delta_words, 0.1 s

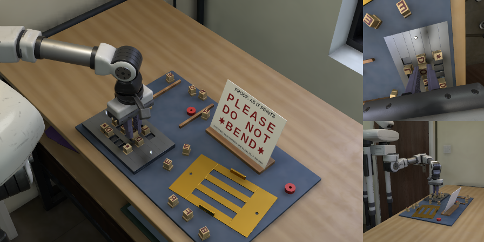R -126 978 916, 1 100 -1, -74 0 -67, 16. Base. Camera 1036, 0 72 70, 100 0 0

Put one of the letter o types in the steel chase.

R down 4 tipaway 0 close 16 B500500500
